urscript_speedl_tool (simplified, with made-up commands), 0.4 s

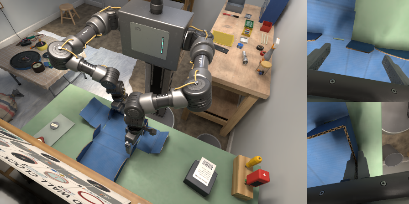R -137 873 588, 13 99 -6, 41 1 91, 2. L -52 820 367, -4 100 -9, -44 -9 -89, 110. Base. Camera 922, 4 79 61, 100 -5 0

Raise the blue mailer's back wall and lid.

right: speedl(in_tool([0.000, 0.000, 0.000, 0.00, 0.00, 0.00]), a=5)
right: rq_move(255)
left: speedl(in_tool([0.000, -0.028, 0.082, -0.01, 0.00, -0.05]), a=5)
left: rq_move(0)
set_base([0.000, 0.000, 0.000])
